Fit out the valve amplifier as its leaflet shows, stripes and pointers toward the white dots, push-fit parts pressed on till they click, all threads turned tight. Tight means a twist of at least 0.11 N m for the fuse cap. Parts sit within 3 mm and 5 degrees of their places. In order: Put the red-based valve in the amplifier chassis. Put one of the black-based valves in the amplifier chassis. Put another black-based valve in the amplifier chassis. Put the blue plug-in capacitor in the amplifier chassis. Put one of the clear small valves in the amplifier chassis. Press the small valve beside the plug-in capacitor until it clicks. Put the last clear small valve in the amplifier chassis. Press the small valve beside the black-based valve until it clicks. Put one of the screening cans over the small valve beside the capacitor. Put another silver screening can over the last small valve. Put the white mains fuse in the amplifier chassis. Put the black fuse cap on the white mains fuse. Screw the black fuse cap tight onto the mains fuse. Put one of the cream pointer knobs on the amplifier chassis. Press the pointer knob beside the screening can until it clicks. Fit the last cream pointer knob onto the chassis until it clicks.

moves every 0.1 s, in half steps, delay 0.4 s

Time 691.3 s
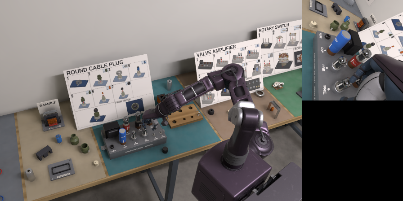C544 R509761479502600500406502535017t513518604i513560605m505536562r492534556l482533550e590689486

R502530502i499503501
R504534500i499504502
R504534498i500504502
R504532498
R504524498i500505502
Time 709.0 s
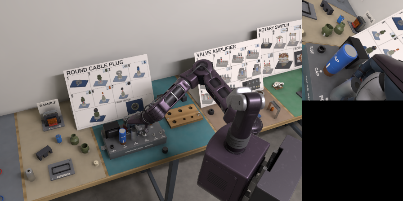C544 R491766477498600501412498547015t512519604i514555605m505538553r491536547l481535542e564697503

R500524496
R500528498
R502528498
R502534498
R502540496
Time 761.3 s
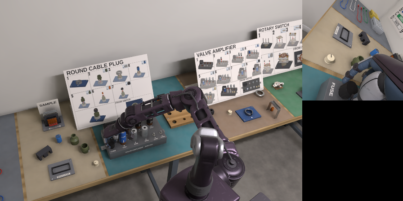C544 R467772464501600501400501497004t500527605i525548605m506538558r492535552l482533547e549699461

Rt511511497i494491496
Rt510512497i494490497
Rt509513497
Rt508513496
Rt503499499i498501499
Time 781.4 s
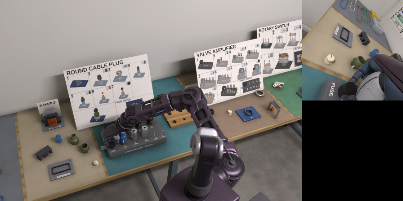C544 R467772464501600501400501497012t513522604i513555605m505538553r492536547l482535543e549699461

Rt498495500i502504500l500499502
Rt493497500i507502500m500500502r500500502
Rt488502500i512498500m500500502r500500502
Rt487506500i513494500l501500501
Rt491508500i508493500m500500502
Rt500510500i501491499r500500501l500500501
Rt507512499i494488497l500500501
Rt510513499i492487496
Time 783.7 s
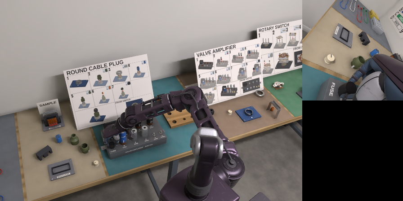C544 R467772464501600501400501497012t514522605i513555606m505538558r492535552l482534547e549699461

Rt487507500i512493500
Rt495509500i504492500
Rt504512500i496489499
Rt510514499i492487497
Rt512509500
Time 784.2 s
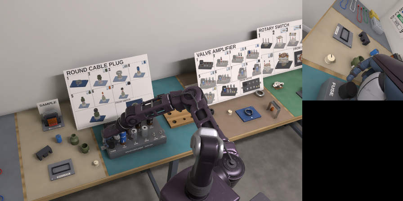C544 R467772464501600501400501497015t504519605i522557605m505538558r492535552l482534547e549699461

Ri495491496
Rt512508498i495491496
Ri494491496
Rt511510497i493491496
Rt511511496
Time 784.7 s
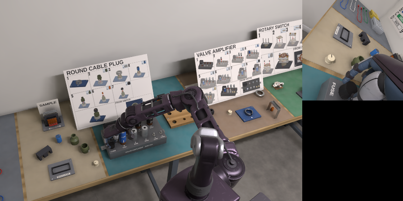C544 R467772464501600501400501497003t500527605i524549606m505538558r492535552l482534547e549699461

Rt511513496i494489495
Rt510514496
Rt509514496i498487496
Rt503500500i498500500
Rt501497499i499503500
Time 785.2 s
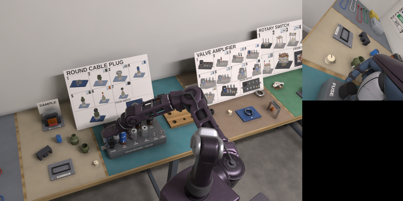C544 R467772464501600501400501497010t506523605i519553606m505538558r492535552l482534547e549699461

Rt501495499i499504499
Rt497496499i501503499
Rt491499500i507501500
Rt486504500i513497500
Rt486507500i514493500
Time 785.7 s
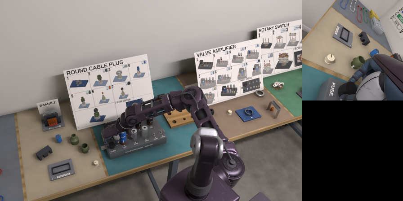C544 R467772464501600501400501497014t514521605i513557606m505538558r492535552l482534547e549699461

Rt492508500i508492500
Rt501510500i499490499
Rt508513499i493487497
Rt510513499i492487496
Rt511508500i494491497
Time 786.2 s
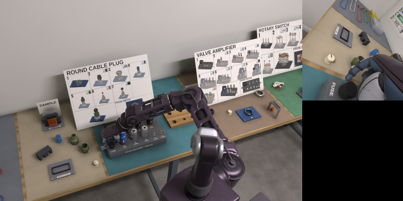C544 R467772464501600501400501497013t501521604i525556605m505538558r492535552l482534547e549699461

Rt512508499
Rt512509498i495492496
Rt512510497i495491496
Ri494490495
Rt511512496i494490495
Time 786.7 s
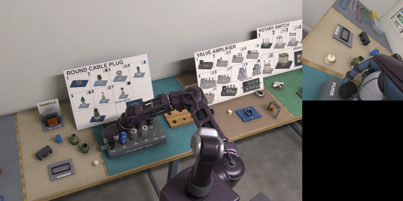C544 R467772464501600501400501497004t500527605i524549605m505538558r492535552l482534547e549699461

Rt510513496i495489496
hold
Rt507515495i499487496
Rt502498500i498502500
Rt501495500i498504500
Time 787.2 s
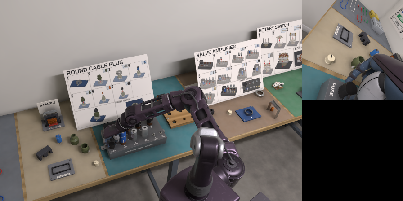C544 R467772464501600501400501497010t508523605i518553605m505538558r492535552l482534547e549699461

Rt499495500i500504500
Rt494497500i505502500
Rt487502500i511498500
Rt484506500i514494500
Rt489508499i511492499
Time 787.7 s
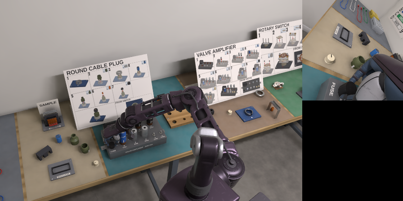C544 R467772464501600501400501497014t514520605i512557606m505538558r492535552l482534547e549699461

Rt498510500i503491499
Rt506512499i495489497
Rt510513498i492487496
Rt512509499i494491497
hold
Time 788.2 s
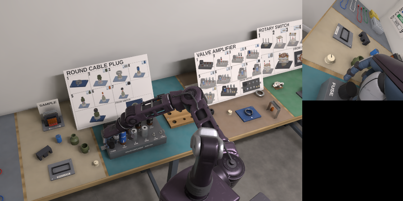C544 R467772464501600501400501497011t498522605i527554606m505538558r492535552l482534547e549699461

Rt511508499i494492497
Rt511509498i494491496
Rt512510497i494491496
Rt511512496i494490496
Rt511513496
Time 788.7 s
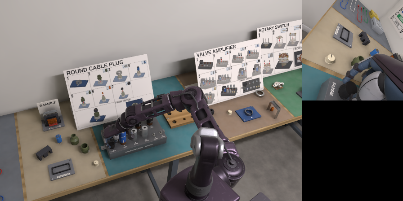C544 R467772464501600501400501497005t502526605i524549605m505538558r492535552l482534547e549699461

Ri496488496
Rt508515496
Rt503500499i497501499
Rt501496499i498504499
Rt500496499i499504499
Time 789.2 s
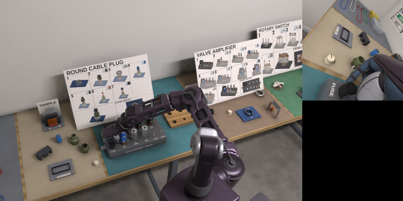C544 R467772464501600501400501497011t509522605i517554606m505538558r492535552l482534547e549699461

Rt497497500i503503500
Rt490500500i509500500
Rt485504500i513496500
Rt486507500i513493500
Rt494509500i506492500
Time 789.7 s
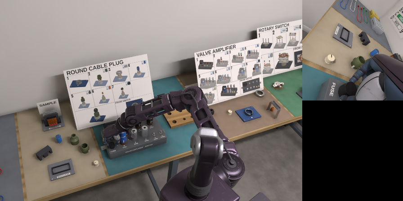C544 R467772464501600501400501497016t514519604i512558605m505538558r492535552l482534547e549699461

Rt503511500i498489499
Rt510513499i493487497
Rt512509500i493490497
Rt511508499
Rt511508499
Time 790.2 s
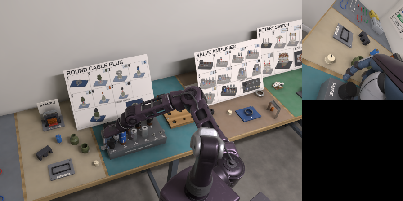C544 R467772464501600501400501497009t497524605i528553605m505538558r492535552l482534547e549699461

Rt511510498i495491496
Rt511511497i494491496
Rt511511496i493491495
Rt511512496
Rt510513496i496488496
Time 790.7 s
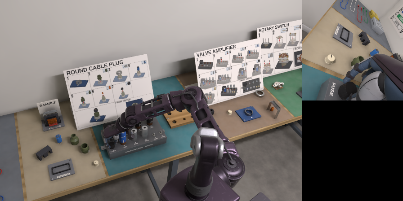C544 R467772464501600501400501497006t502525605i523550606m505538558r492535552l482534547e549699461

Ri498487496
Rt503500499i497501500
Rt501498500i498502500
Rt501495500i499504500
Rt499497500i501503500
